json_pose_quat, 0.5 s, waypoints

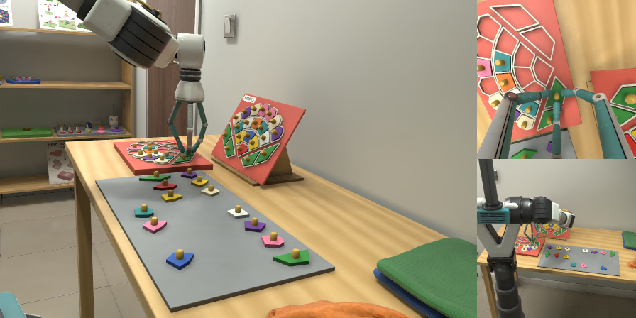R 598 -106 817, 0 0 -100, 51 -86 0, 20, tips 0 -16 199, 14 9 199, -14 8 199. Base. Camera -68 -1098 1125, 63 73 -26, 76 -64 6
{"arm": {"position": [0.598, -0.106, 0.817], "rotation": [0.001, -0.964, -0.265, 0.001], "gripper": 0.020, "thumb": [0.000, -0.016, 0.199], "index": [0.014, 0.009, 0.199], "middle": [-0.014, 0.008, 0.199]}, "base": [0.000, 0.000, 0.000]}

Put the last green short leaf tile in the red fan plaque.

{"arm": {"position": [0.581, -0.163, 0.860], "gripper": 0.022, "thumb": [0.000, -0.017, 0.199], "index": [0.015, 0.009, 0.199], "middle": [-0.015, 0.008, 0.199]}}
